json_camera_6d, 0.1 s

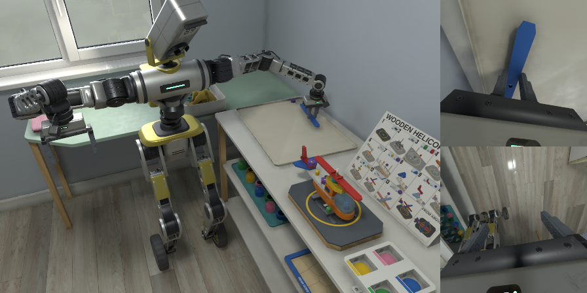R -444 23 1023, 4 82 57, -91 26 -31, 110. L 480 -161 1757, 2 71 70, -99 12 -9, 25. Base. Camera 917, -4 -82 -57
{"right": {"position": [-0.444, 0.023, 1.023], "rotation": [0.408, 0.502, -0.763, -0.912, 0.264, -0.315], "gripper": 0.110}, "left": {"position": [0.480, -0.161, 1.757], "rotation": [0.143, 0.695, -0.705, -0.990, 0.117, -0.085], "gripper": 0.025}, "base": [0.000, 0.000, 0.000]}

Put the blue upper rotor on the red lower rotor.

{"right": {"position": [-0.444, 0.023, 1.023], "rotation": [0.409, 0.502, -0.763, -0.912, 0.264, -0.315], "gripper": 0.110}, "left": {"position": [0.471, -0.150, 1.707], "rotation": [0.035, 0.701, -0.712, -0.999, 0.054, 0.004], "gripper": 0.000}, "base": [0.000, 0.000, 0.000]}
